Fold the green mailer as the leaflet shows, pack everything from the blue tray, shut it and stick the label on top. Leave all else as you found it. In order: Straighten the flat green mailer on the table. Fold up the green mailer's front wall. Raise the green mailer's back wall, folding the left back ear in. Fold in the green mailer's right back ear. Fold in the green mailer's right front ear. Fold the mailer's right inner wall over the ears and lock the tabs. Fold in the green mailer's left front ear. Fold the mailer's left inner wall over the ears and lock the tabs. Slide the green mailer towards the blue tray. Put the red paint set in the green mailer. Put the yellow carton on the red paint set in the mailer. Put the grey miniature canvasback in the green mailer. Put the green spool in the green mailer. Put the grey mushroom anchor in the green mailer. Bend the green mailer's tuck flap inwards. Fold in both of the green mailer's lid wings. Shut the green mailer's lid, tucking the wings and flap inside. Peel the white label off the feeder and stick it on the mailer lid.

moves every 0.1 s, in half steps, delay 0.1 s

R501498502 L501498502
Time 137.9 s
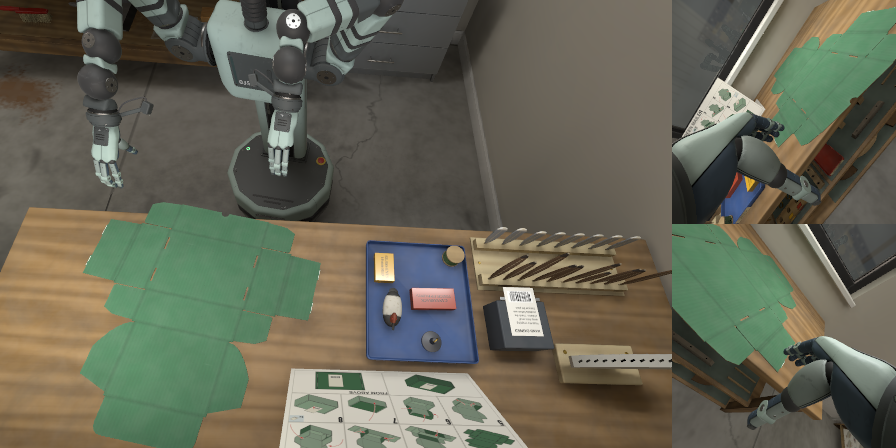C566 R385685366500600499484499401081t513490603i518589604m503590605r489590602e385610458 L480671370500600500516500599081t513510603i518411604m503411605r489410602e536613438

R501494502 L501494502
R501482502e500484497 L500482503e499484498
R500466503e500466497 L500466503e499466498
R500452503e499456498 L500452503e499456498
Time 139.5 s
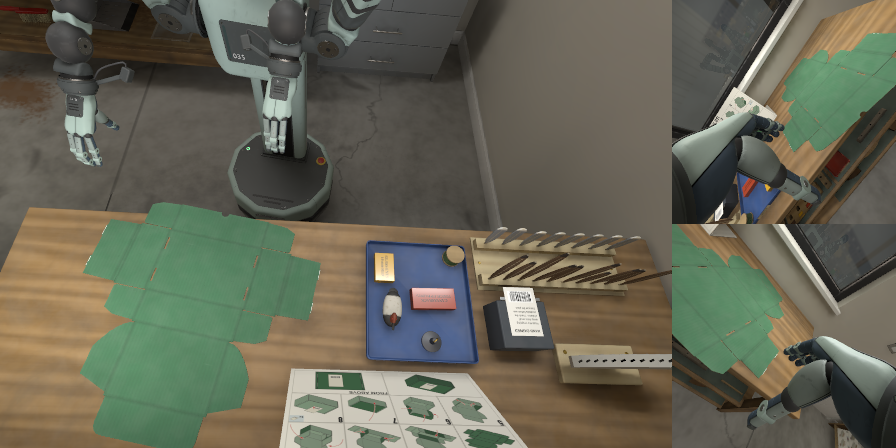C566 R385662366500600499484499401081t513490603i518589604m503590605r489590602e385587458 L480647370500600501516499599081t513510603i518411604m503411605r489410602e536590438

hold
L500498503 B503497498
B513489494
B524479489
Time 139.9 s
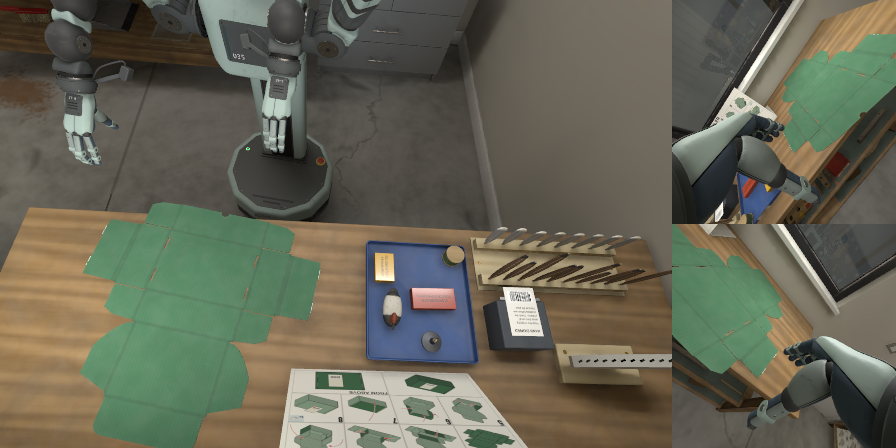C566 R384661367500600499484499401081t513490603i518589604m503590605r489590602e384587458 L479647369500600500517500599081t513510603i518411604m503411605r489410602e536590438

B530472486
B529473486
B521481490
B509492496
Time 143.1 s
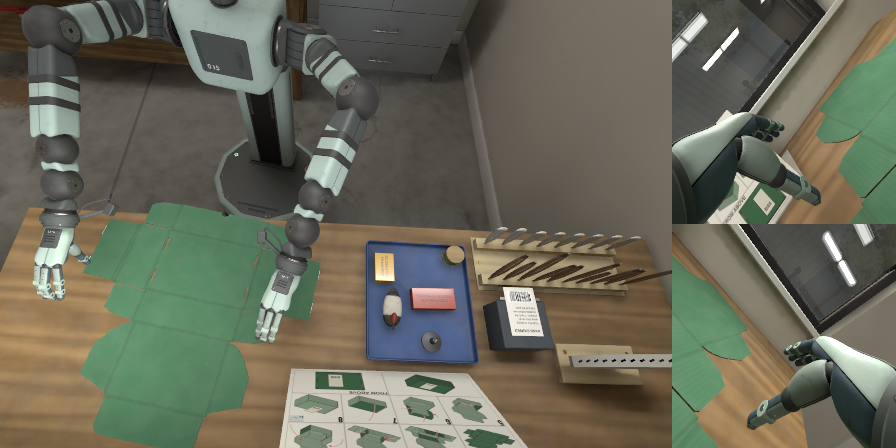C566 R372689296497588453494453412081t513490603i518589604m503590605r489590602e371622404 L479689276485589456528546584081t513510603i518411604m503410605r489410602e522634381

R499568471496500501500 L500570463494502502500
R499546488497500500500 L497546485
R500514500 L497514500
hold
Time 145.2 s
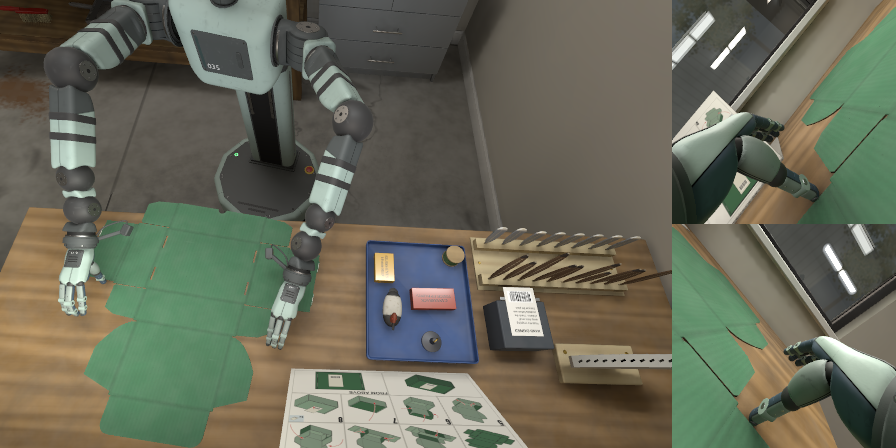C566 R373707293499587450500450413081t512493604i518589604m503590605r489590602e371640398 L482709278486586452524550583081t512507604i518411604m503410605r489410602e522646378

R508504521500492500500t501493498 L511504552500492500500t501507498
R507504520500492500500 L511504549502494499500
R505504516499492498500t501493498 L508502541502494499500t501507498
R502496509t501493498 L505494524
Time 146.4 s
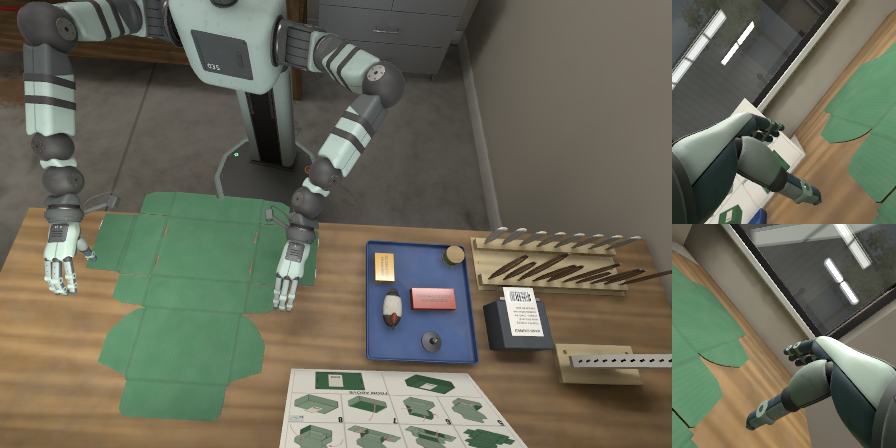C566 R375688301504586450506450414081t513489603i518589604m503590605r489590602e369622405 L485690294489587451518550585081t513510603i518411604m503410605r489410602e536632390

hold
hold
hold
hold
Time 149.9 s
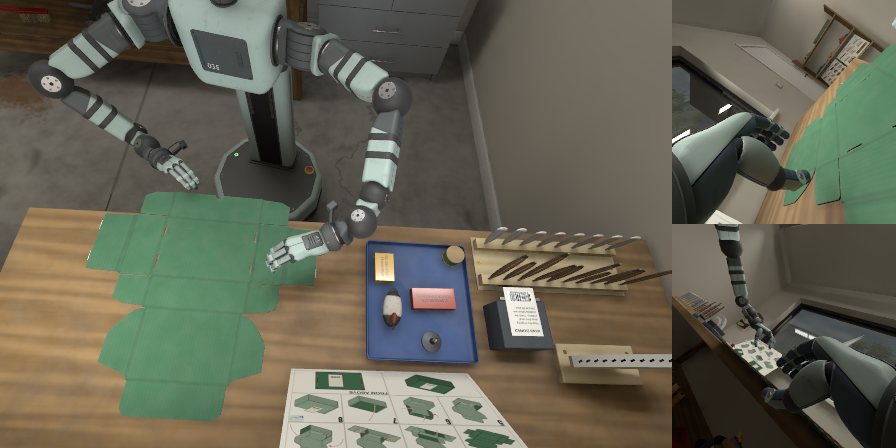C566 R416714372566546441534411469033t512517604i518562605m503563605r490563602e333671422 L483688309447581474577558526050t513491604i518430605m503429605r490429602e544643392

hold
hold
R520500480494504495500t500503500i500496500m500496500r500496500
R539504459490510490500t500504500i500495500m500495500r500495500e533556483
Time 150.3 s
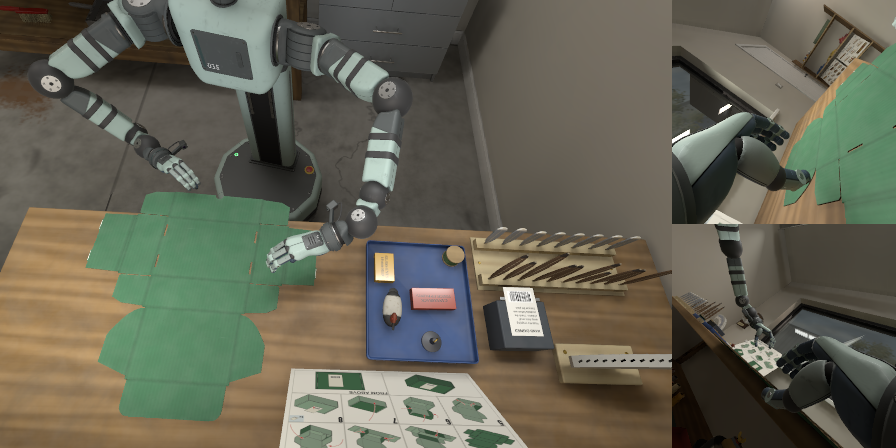C566 R417713372566545440533411470033t512517604i518562605m503562605r490563602e333671422 L483688310447581474577558526050t513491604i518430605m503429605r490429602e544643392

R544506455493510490500t500504500i500494500m500495500r500495500e535556484
R534504462494508495500t500504500i500494500m500495500r500495500
R524500475t500503500i500494500m500495500r500495500
R515500487t500503500i500494500m500495500r500495500
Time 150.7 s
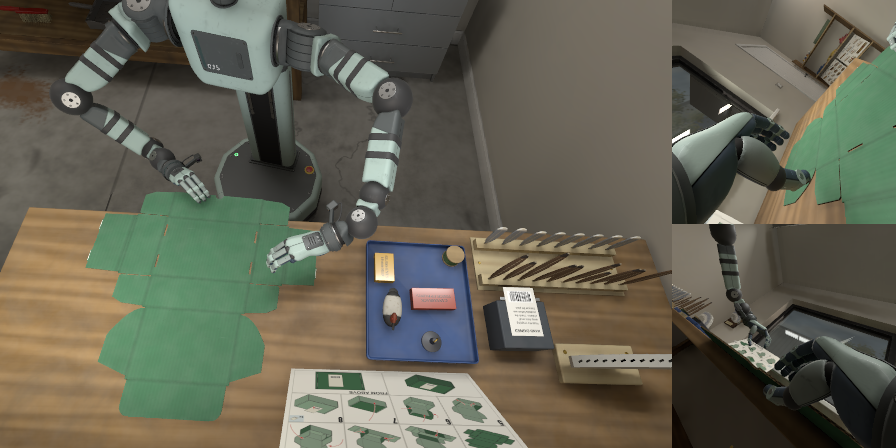C566 R425714363565538434527407473023t513521604i518556606m503557605r490558602e341681418 L484688309447581474577558526050t513491604i518430605m503429605r490429602e544644392

Rt500503500i500494500m500495500r500495500
R500498500t500504500i500494500m500495500r500495500 L498498504
Rt500504500i500494500m500495500r500495500
R500496503t500504500i500494500m500495500r500494500
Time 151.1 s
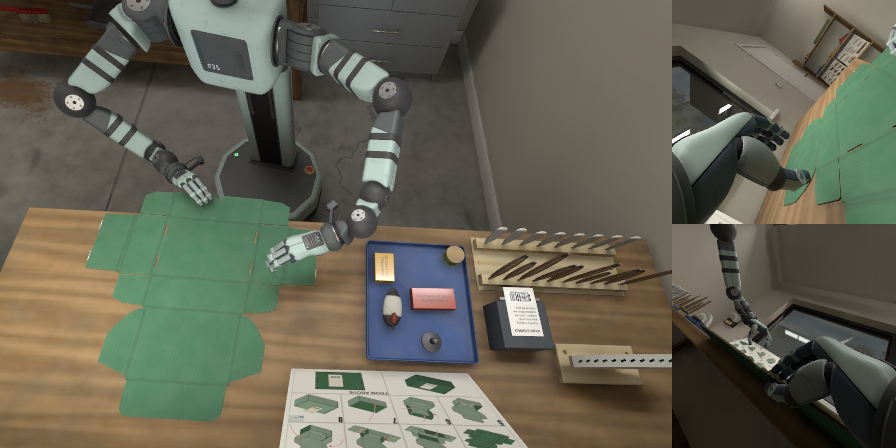C566 R427714361565538434526407473013t513524604i518549606m503551605r490552602e343682416 L484688310447581474577558526050t513491604i518430605m503429605r490429602e544644392

R501484512t500498500i500494499m500495499r500494500
R501470522502500499500i500496499m500495500r500494500
R501452532t500504499i500496498m500499499r500494500
R501438539502500499500t502519494i499491496m500497498r500494500
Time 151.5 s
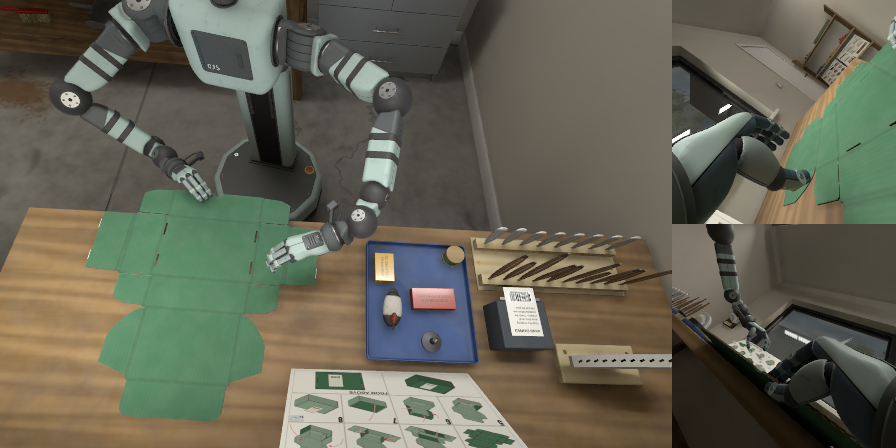C566 R427710363565538434526407472007t513524604i518542605m503544605r489544603e341680417 L484688309447581474577558526050t513491604i518430605m503429605r490429602e544644393

R502432543t504533485i498484491m501493495
R503430545502500499500t506539477i498478487m501490494
R503430545t505536478i497476486r502493496
R502436540502500499500t505536478i497475485r502491495
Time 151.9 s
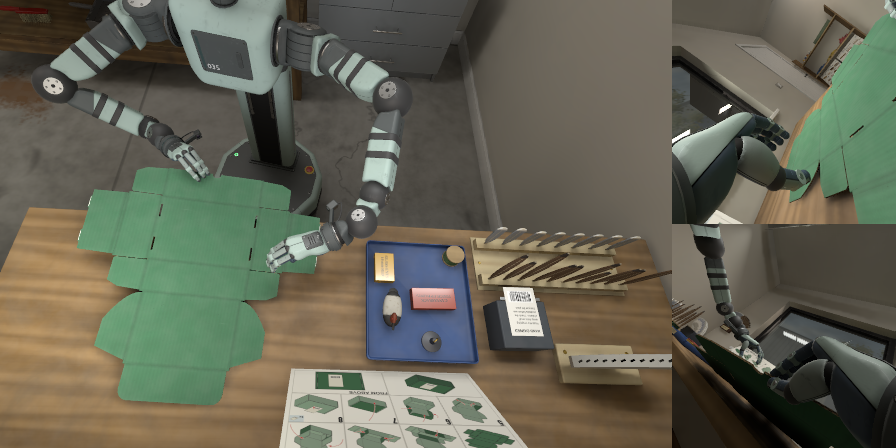C566 R428695372565538434525408471000t514531603i517541605m506541603r489540603e336672419 L484688310447581474577558526050t513491604i518430605m503429605r490429602e544644393

R502460526r502492496
Rt505536477r501494497
R500498503m498493497
hold
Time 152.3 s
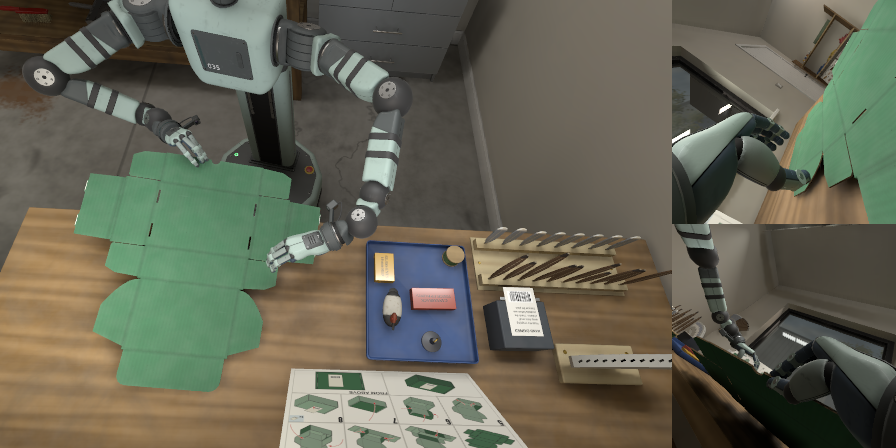C566 R429689376565539434525408471000t514530604i518540605m506540602r490538602e333668421 L484688310447581474577558526050t513491604i518430605m503429605r490429602e544644392

hold
hold
L487532489514502505500
L477568475527504510500
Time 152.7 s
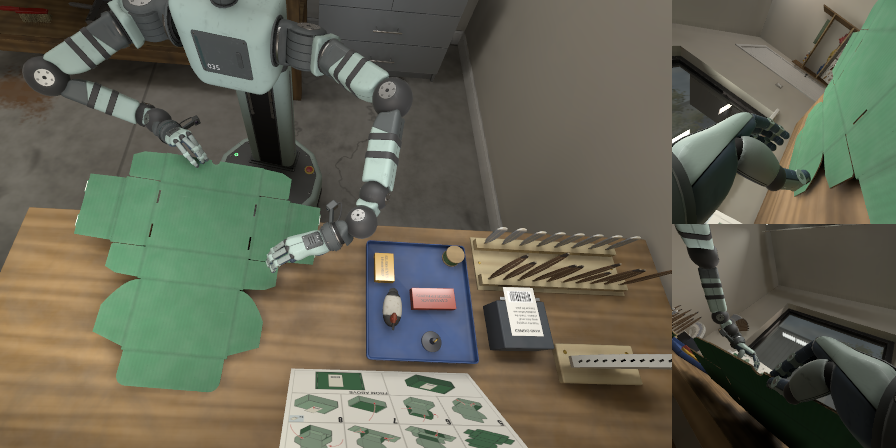C566 R429689377565538434525408471000t514530604i518540605m506540603r489538602e333668421 L483688309447581475577558526050t513491604i518430605m503429605r490429602e544644392

L474584472530504510500
L477578479524502509500
L483564497512502506500
L490548510
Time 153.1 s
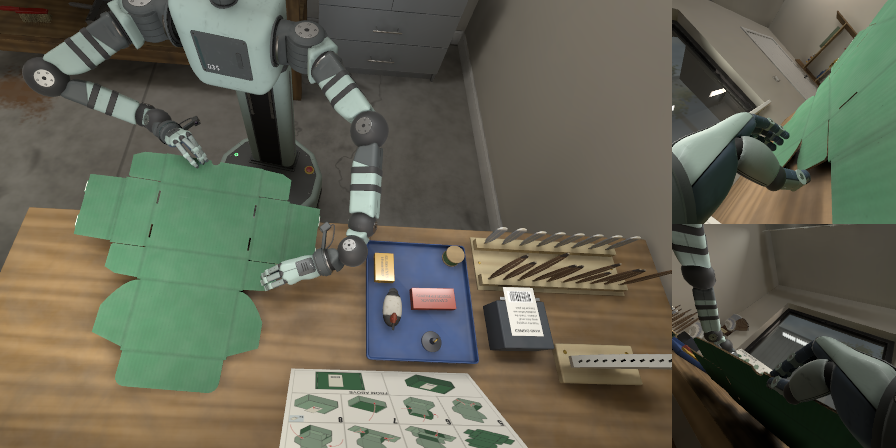C566 R428689376565538434525408471000t514530604i518540605m506540603r489538602e333668421 L478706304441580493574557536050t513491604i518430605m503429605r490429602e533659383

R499498506m498493495 L494524509
hold
L497504502t500503500
hold
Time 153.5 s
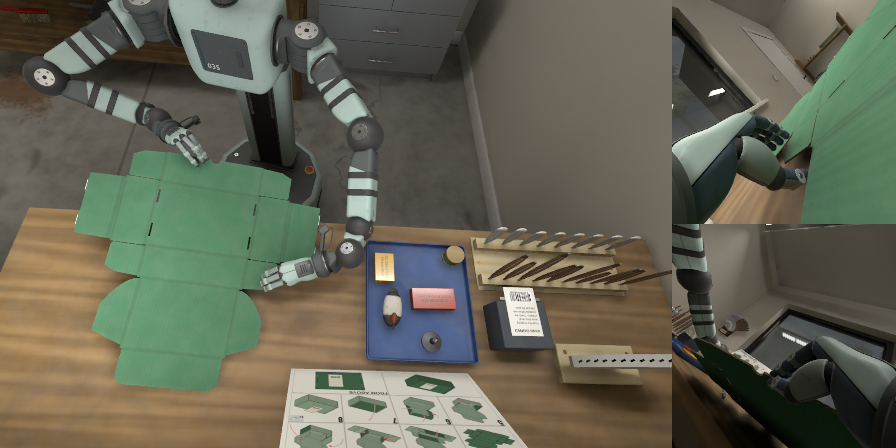C566 R429689377565538434525408471000t514530603i518540605m506540603r489538602e333668421 L477710306440580493573558536048t512490604i518430605m503429605r490429602e531664382

hold
Lt500504500
L495504504t500498500i500503500m500504500r500503500
L491502502t500496500i500505500m500505500r500505500
L487502499t500496500m500505500r500505500
L486500498t500496500i500505500m500505500r500505500
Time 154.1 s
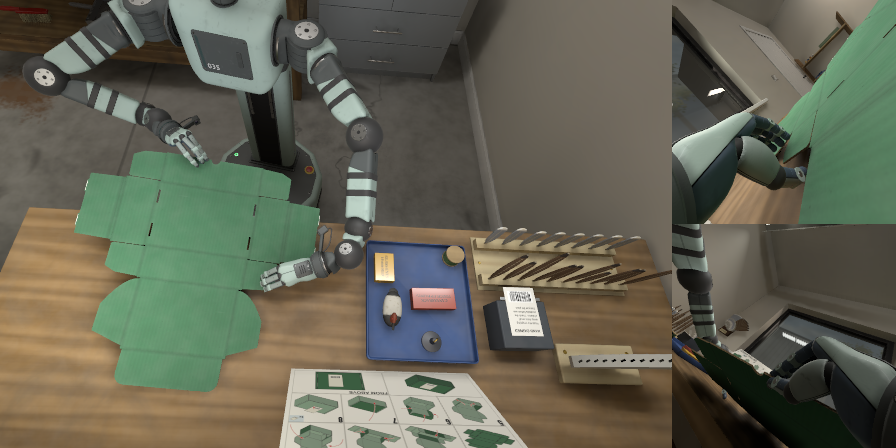C566 R428689377565538434525408471000t514530603i518540605m505540602r489538602e333668421 L476711305441580493574558536041t513487604i518433605m503433605r490432602e530664382

L487498499t500497500i500505500m500505500r500505500
Rt504536477i497475484m499493496 L488496501t500497500i500505500m500505500r500505500
L488494501t500497500i500506500m500505500r500505500
L490492500t500497500i500506500m500505500r500505500
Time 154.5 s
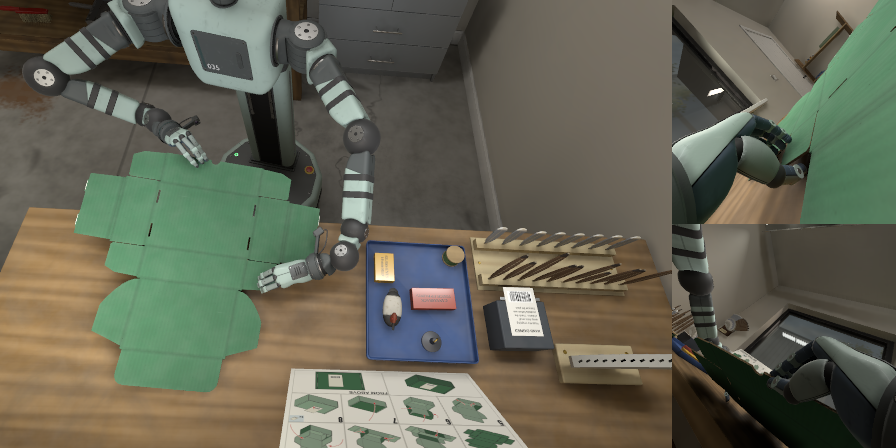C566 R428689376565538434525408471000t514530603i518540605m504539602r489538602e333668421 L474711304440580493573558536032t513483604i518439605m504439605r490438602e529665381

Rm500496498 L492492499t500497500i500506500m500505500r500505500
L492492499t500497500i500506500m500505500r500505500
L490492500t500497500i500506500m500505500r500505500
L492492499t500496500i500506500m500505500r500505500
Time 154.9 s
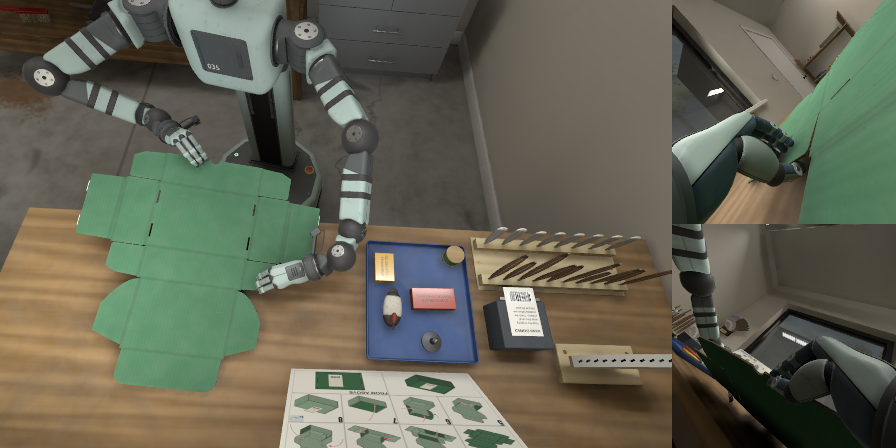C566 R428689377565538434525408471000t514531603i518540605m503539602r489537602e333668421 L472710304440580493573558536023t513480604i518446606m504445605r490444602e528664380

L492492499t500501500i500506500m500505500r500505500
Rt503536478i497474483 L491492502i500501500m500505500r500505500
L491492502t501491498i500505498m500502499r500507500
Lt503472491i499514494m500504497
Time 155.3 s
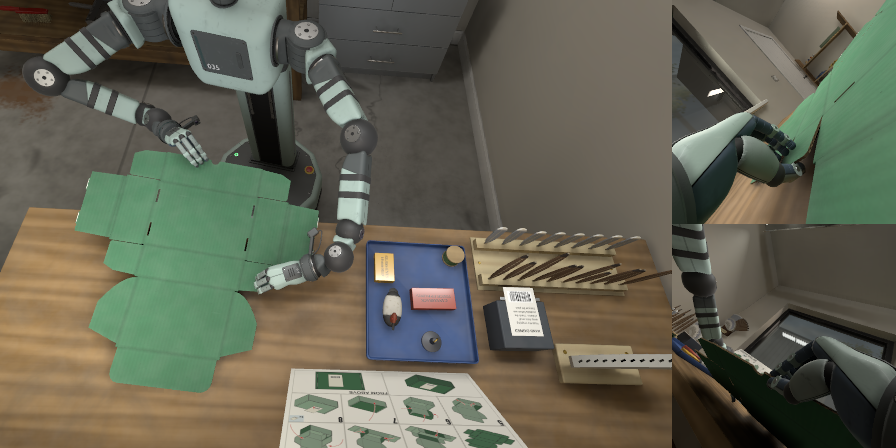C566 R428689377565538434525408471000t514530603i517540605m503539602r490537602e333668421 L470709303440580493573558536019t512482604i518450606m504450606r490450602e527664380

Lt506460481i499521489m500509495
L500498503t506464481i499520489m500511495r501509496
Lt505472484i499521488m501513494r502512494
Ri497473482m501497498r501498499 L500500503502498499500t505472484i499522488m501513494
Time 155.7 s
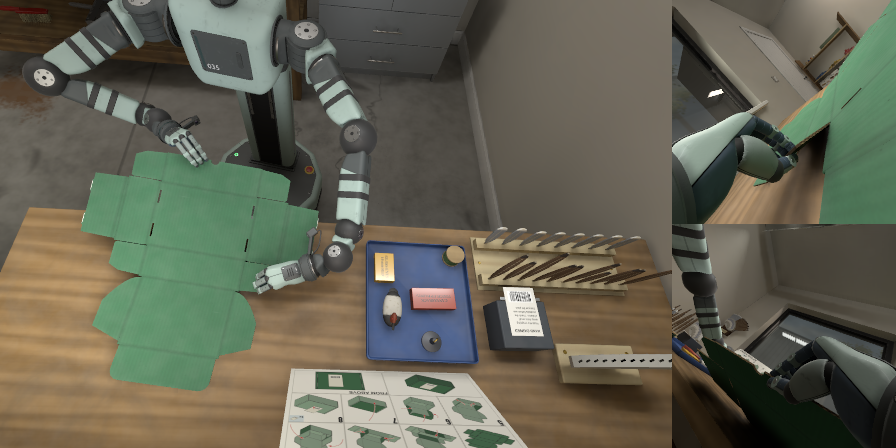C566 R428689377565538434525408471000t514530603i517540605m503539602r490536601e333668421 L470708303440580493573558535002t512467601i517456604m503451604r489452603e527664380

L500500503i499521489r501511495
Lr500510495
Lt505471483
Rt502536478m500496498r500499499
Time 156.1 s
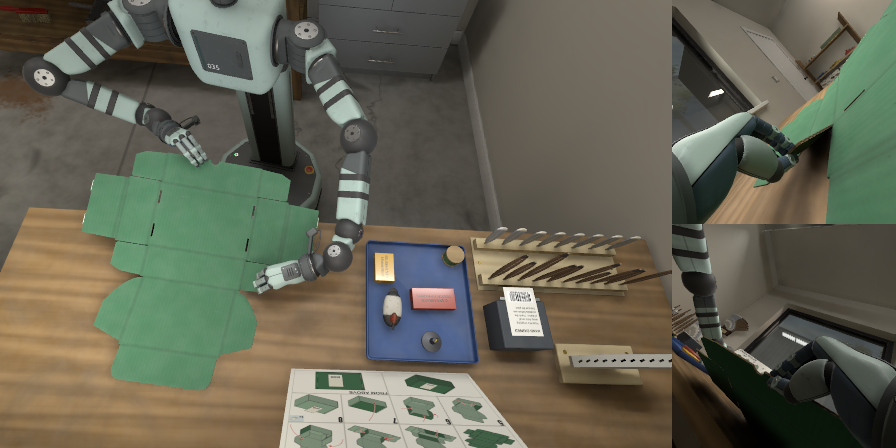C566 R428689377565538434525408471000t514530603i517540605m504539602r490536601e333668421 L470708303440579493573558536001t512468602i517457604m504453604r489453602e527664380

hold
R500512500510500497500 L501500504495500494500
R499538496531502492500 L499498508486504488500
R498556491545504487500 L497500512481508484500
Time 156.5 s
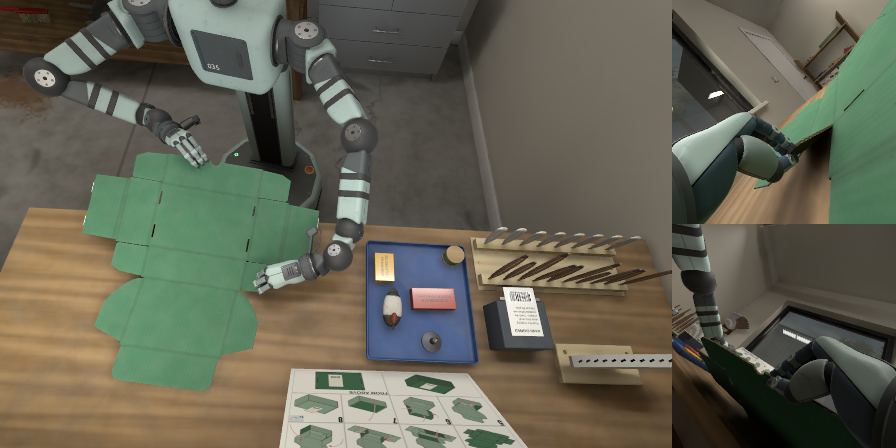C566 R428690376565540435524408468000t514530603i517540605m504539602r490537601e334668421 L470708303441580492574558534000t512468602i517457604m504453604r488454602e527663380

R499564486549506486500 L493502515480510483500
R500556483552508486500 L492504516481510481500
R501536477552508486500t503538476i497477484e502480493 L492506516481510481500
R501514474551508488500 L492506516483508483500
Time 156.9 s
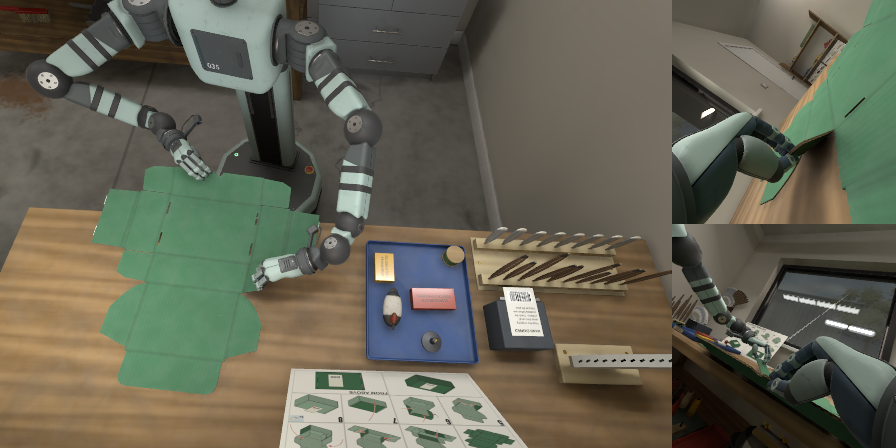C566 R428702375568553449513423437000t512528604i517537603m504539602r490539602e335669420 L470707304449584480581555520000t512469602i517458604m504453604r488453602e528657380

R501494472552510489500t505539476i497479486m500497498 L493508518485508483500
R503486470553510491500 L495508516488508487500
R503490468551510492500t507540476i498481488 L495510516492506489500
R502494466552510494500 L495512514497504492500
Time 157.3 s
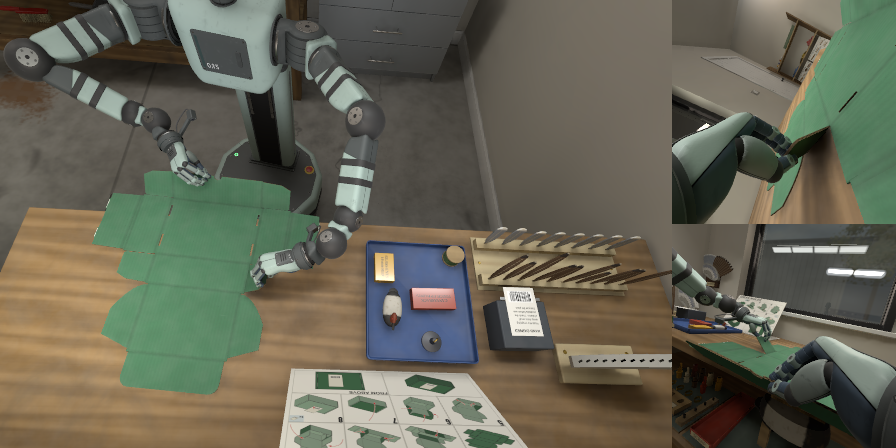C566 R428701370571563469501455411000t509527604i517535603m504539602r489540602e334654419 L470706305457585469588548508000t511468602i517458604m504455603r489456601e529650381

R500500463554508495500t509541475i498483489m500495497r502494497 Lt508470483m500508496r502507497
R499504461554506500500
R499510458555506504500e551430488 L496514511
R500516456556506511500
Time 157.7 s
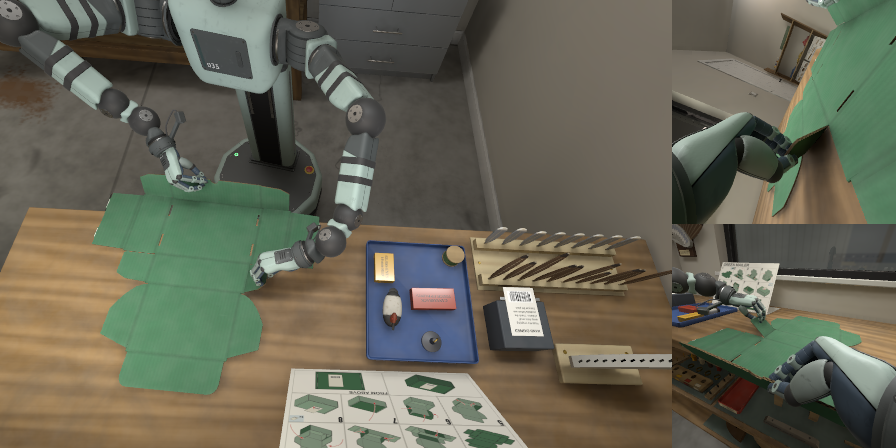C566 R427699364573568491496491400000t510527604i517534602m502540602r490540602e341630418 L470706305458585468588546506000t511468602i517458604m503455603r490457601e529649381

R498522454553502518500
R500530456553498521500
R499538458554496522500
R501542464550494520500
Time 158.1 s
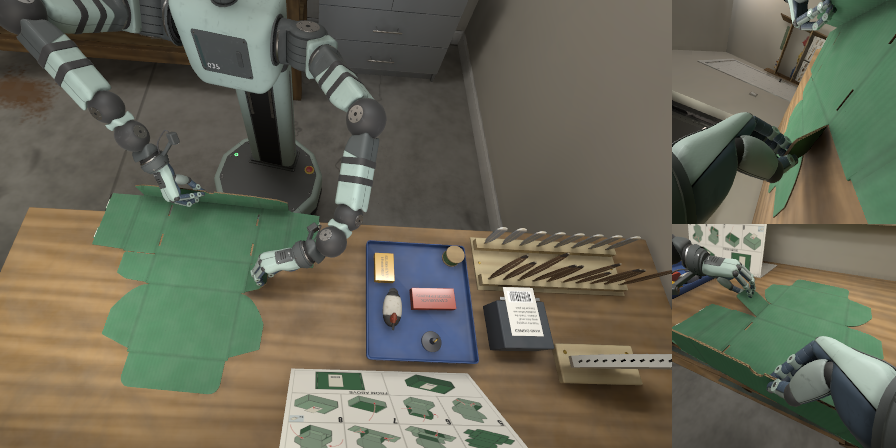C566 R427699354565574518495528404000t512527604i517535603m503538601r491538601e353620414 L470706305458585468588546506000t511468602i517458604m503456603r490457601e529649381

R502546476546492518500
R504550485543492515500
R502544486541490515500t504536478i497476485m502494497r500497498
R503538490531492512500t505536477i497477486m502495497
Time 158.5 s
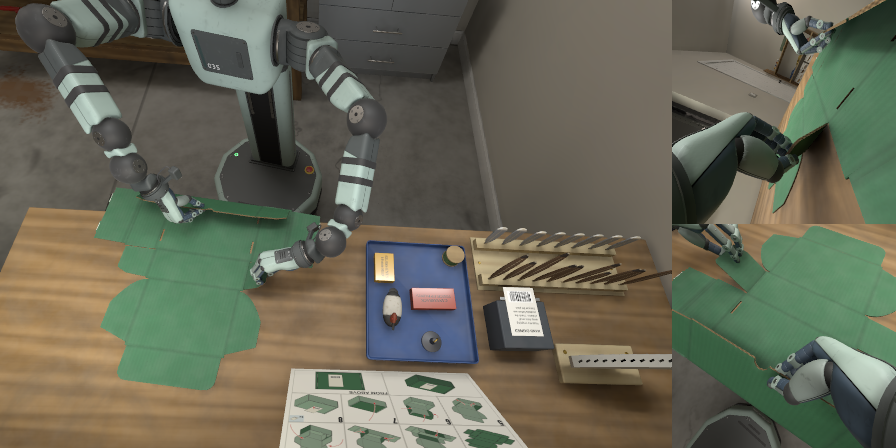C566 R426705348555570545495557418000t514530603i517539605m503539602r491537601e368623405 L470707306457585469588547506000t512469602i517457604m503455603r490457601e529649381

hold
R501528502505500504500
Rt504541476i498482488
hold
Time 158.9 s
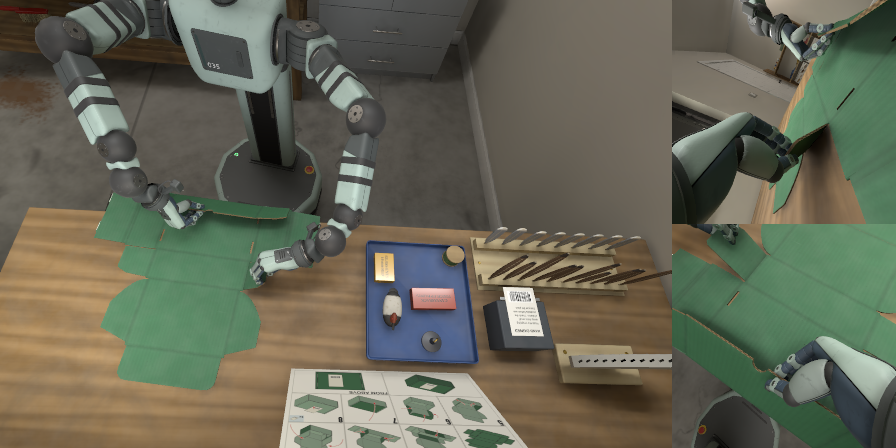C566 R426706347552567553495565424000t515527604i517536603m505537601r491536600e375627401 L470707306457585469588547506000t511469602i517457604m503455603r490457601e529649381

hold
Lt508470483i499520488m501507496
Rt503537480i498484490
R502512513486504498500t501516494i499493496m499499499
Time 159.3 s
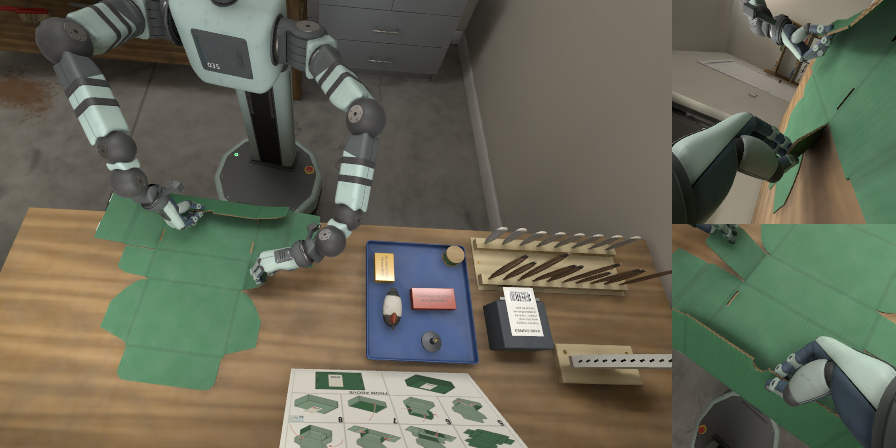C566 R426707347552567554495565424000t515527604i517536603m505537601r491536600e375627401 L470707306457585469588547506000t512469602i517457604m503455603r490457601e529649381

R502498523470508493500t500499500i500500499m500501500r500501500
R503488528464508489500i499500500
R504486532466506491500t499498500i499499499r500501500
R502482526468506491500t499500500i499500500m501501500r500502500
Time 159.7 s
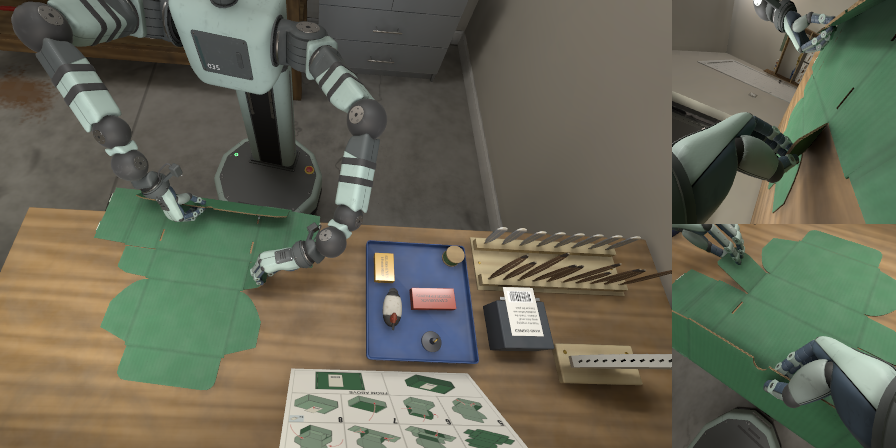C566 R427705350558572537494549413001t515524604i517538604m505538601r491536600e366623406 L470707306457585469588547505000t512469602i517457604m503455603r490457601e529649381

R499482523473504490500t499499500i500504500m501504501r500504501
R500478517474498495500t499497500i500510501m501509502r500508501
R500470510472490503500t499494500i500516501m500511502r499517502
R501458504470478510500t499491500i500518502m500514503r499519502
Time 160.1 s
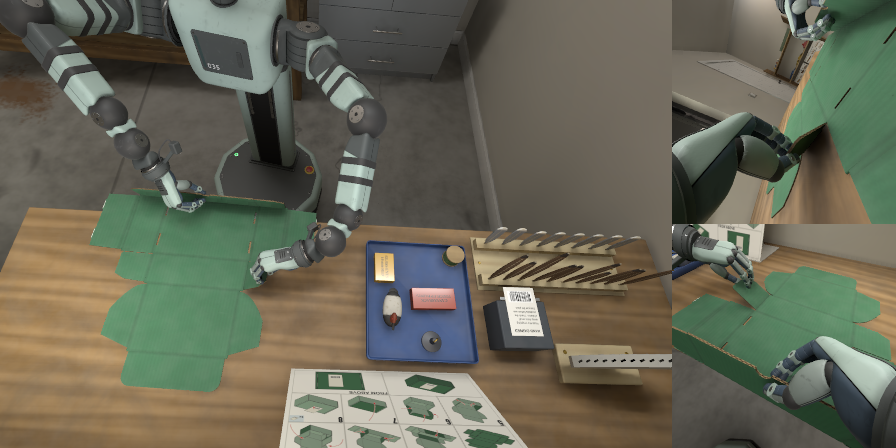C566 R427700354562576521496530405010t514521604i517543604m506544602r491542600e358619412 L470707307457585470588547506000t514469602i517457604m503456603r490459600e529649381

R503448500469468515500t499488500i500518502m499516503r499519501 Li499521487m501506497r500504498
R502444499470464520500t499488500i500514501m499514502r500513500
R502446499473464520500t499494500m499511501r500508500
R504466492479474515500t500501500m498506500
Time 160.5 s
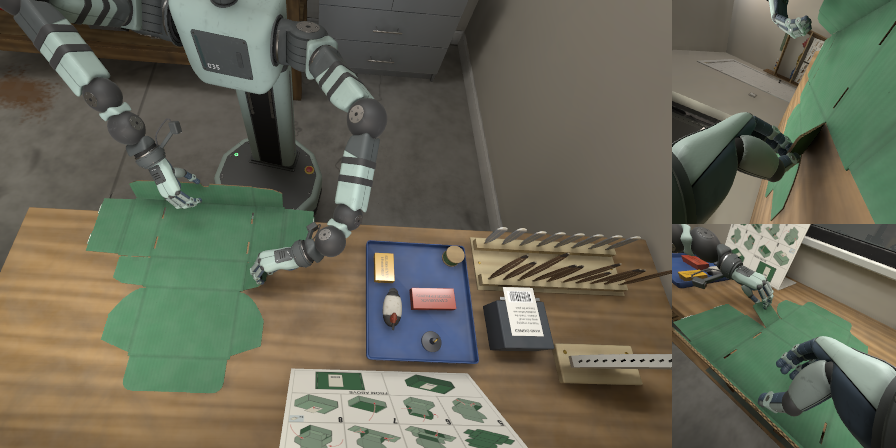C566 R427689354547587515516508402042t512508604i517563606m505562605r490563602e359612417 L470707307457585469588547506000t514469602i517457604m504456603r490459600e529649381

R510488483488484511500t500505500
R525504459491482514500
R538512437487472522500t500503500
R534532448483466527500
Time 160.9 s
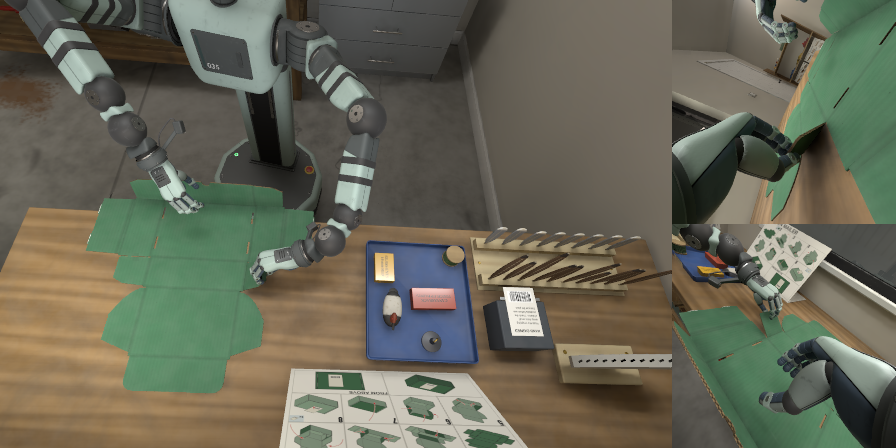C566 R431687347534593512532501405041t512512604i517565605m503566605r490566602e365609416 L470707307457585469588547506000t514469602i517457604m504456603r489459600e529649381

R517556475483464530500
R501570492481462531500 Lt504470483i499522486
R498572494480462530500
R499564496485472521500
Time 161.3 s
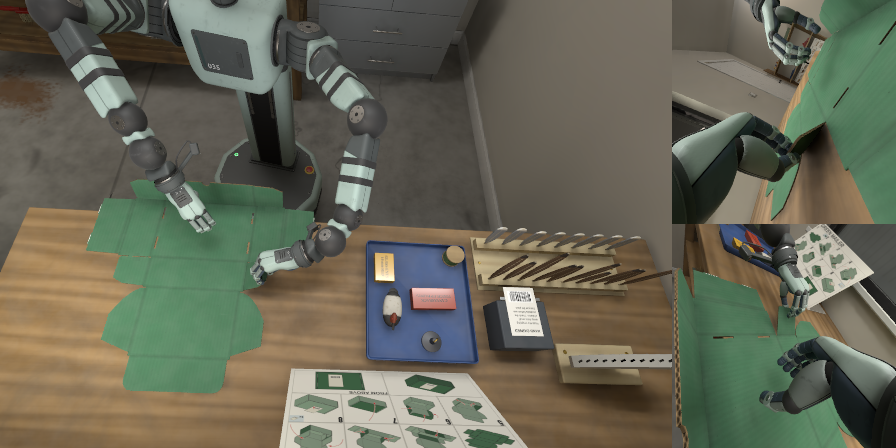C566 R433700341509599505557499418041t513513604i517566605m503566605r490566602e378614408 L470707306457585469588547506000t514469602i517457604m504456603r489459600e529649381

R502550499492484513500
R500540500
R498536501498498501500
R497522502
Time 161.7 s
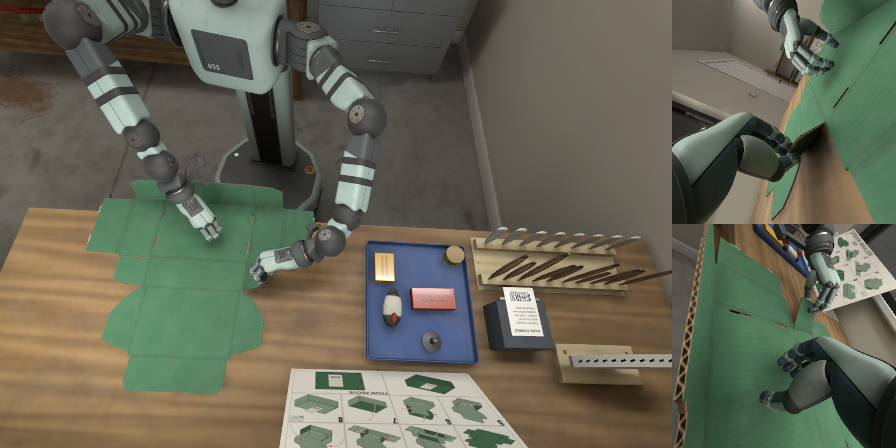C566 R434711340500600500566500425041t513513604i517565605m503566605r490566602e383619404 L470707306457585469588547506000t514469602i517457604m504456603r489459600e529649381

hold
hold
R498512501
R498522501 L497504502502500496500t503471483r501503499
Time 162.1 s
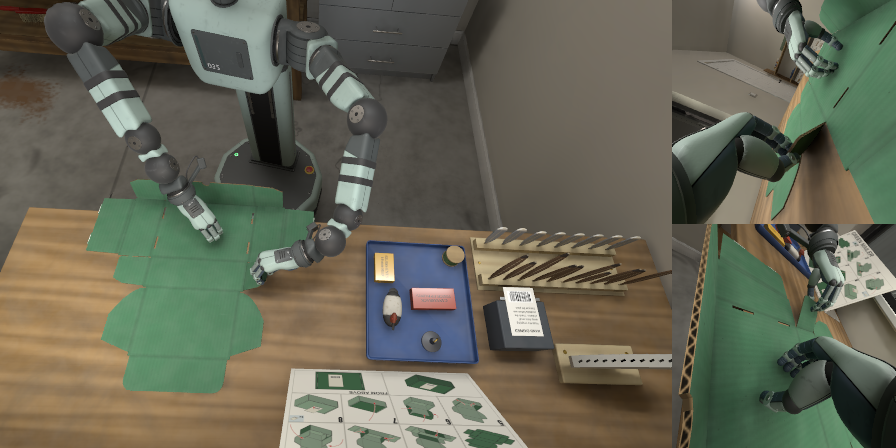C566 R434712340501600500566499425040t513513604i517565605m503565605r490566602e383620403 L470707306457585469588547506000t514469602i517457604m504456603r489459600e529649381

R496528505i501502500 L495498506501502494500
R496532505 L491490512501504492500
Rt500502501m500502501 L484476522502508489500t504468482i498525485m500509497r501504498
R495532506t500503501i500504501 L479466535503512483500
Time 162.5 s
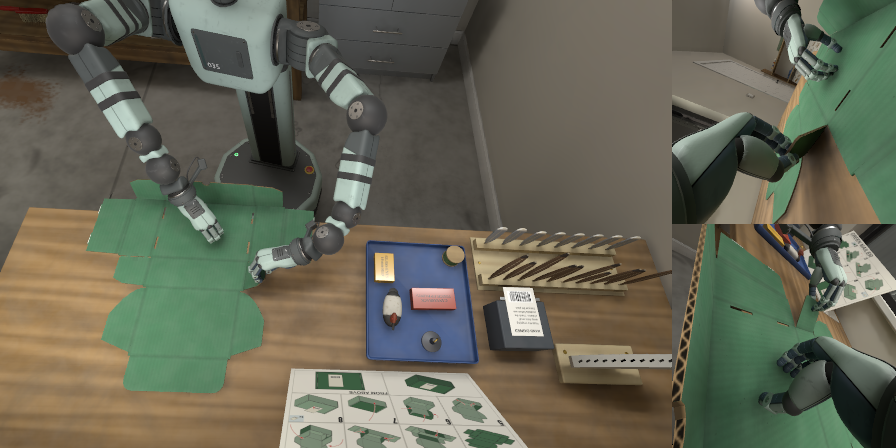C566 R434712339501600499566499425040t513510604i518563605m504563604r490566602e383621403 L469705308459586469590544504000t513468602i517458604m504456603r490458600e529647381

Rt500504501i500505501m499504501 L477470549501516474500
Rt500506500i500506501 L476478558499518468500t506466480i498522486m501506497e485424516
Ri499507501m499505501 L472488563501516464500t508465479i498520487
Rt500507500i499508501m499505501 L470498564502510462500
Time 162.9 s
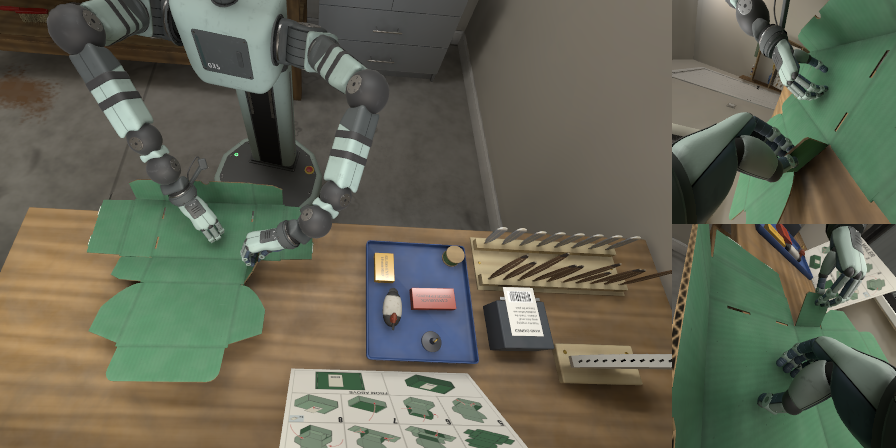C566 R434712339500600500566500425041t513509605i518562605m503564604r490566602e384621403 L465699317473592471596527494000t509470603i517461603m503459603r490459600e527632384

Rt500508500i499509501m500505502 L469510563503500460500
Rt500508500m500505502 L467518557504492465500
Rt500509500i499509501m500505502 L480516537503492478500t512465479m501504498r500503499
Ri499509501
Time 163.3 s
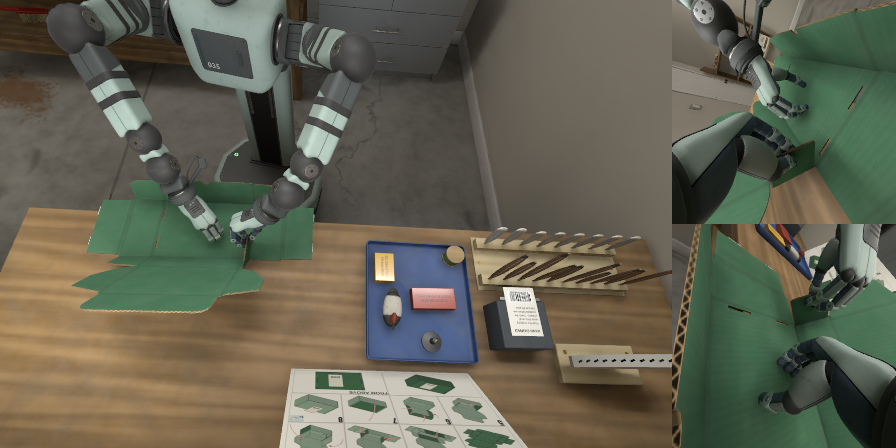C566 R434712340501600499566499425042t513511605i518564605m503566605r490566602e384621403 L460700328497595470600502495000t508469603i517460604m503459602r490459600e518617388

hold
Rt499509500 L498506504
hold
Rt499510500i499509501 L493510510504494499500
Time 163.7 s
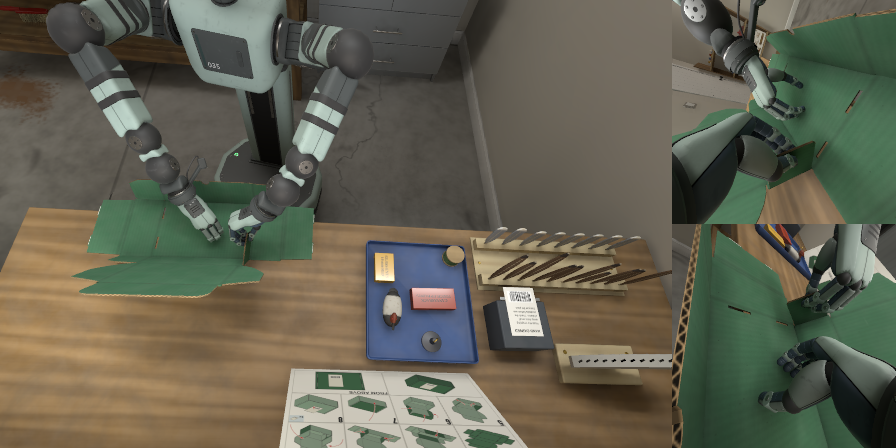C566 R434712340501600499566499425042t513511605i518565605m503566605r490566602e383621403 L460700328499595470600500496000t509469603i517460604m504459603r489458600e516615389

Rt499510499 L485520521506480498500
L479528525509470498500t512465479i498522486
Ri499508500 L476530525510464500500
Rt499510499 L473526517510464500500
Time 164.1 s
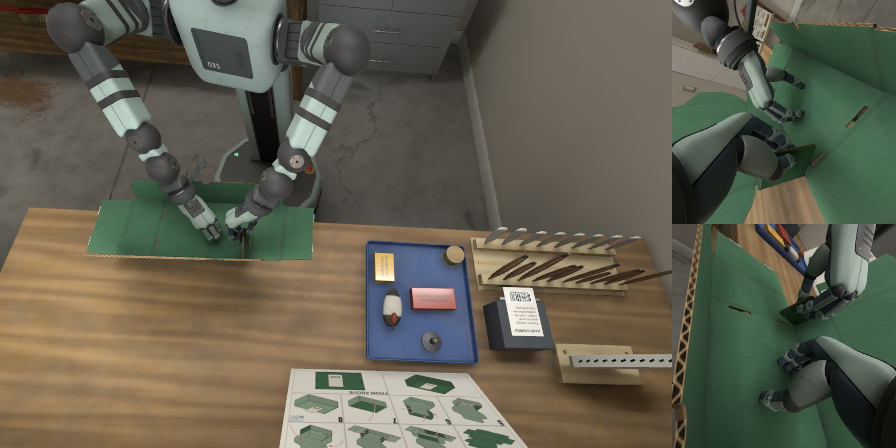C566 R434712340501600499566499425042t513512605i517566606m503567605r490566602e383621403 L457703332504596472599499513000t510468603i517459604m504458603r489458601e515613389

L469520505511464502500
Rt499510499m500503501 L468516497512462506500t511467479i498524484r501505498
R496534501i500507500 L468512491512462506500
Rt499511498 L476510491509470506500
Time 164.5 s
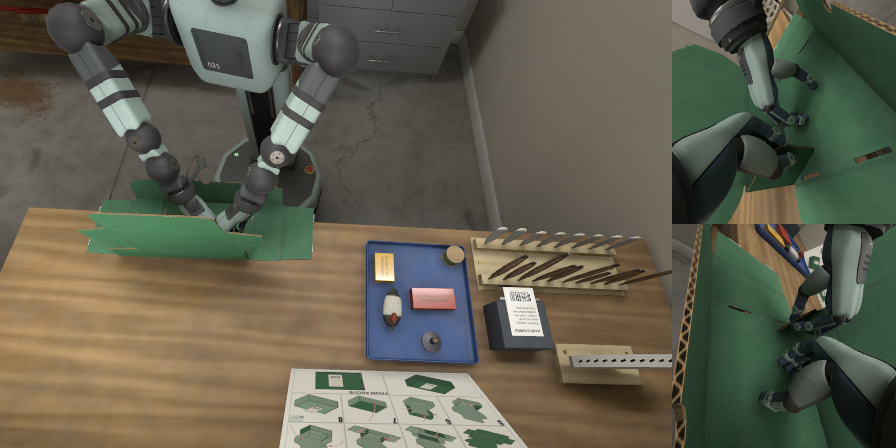C566 R434712340501600499566499425042t513512605i517566606m503566605r490566602e383621403 L452706333509597479593500536000t511468603i517459605m504458603r489458600e509613388

L484508495
Rm500502501 L491506502504496502500
hold
Ri500506500
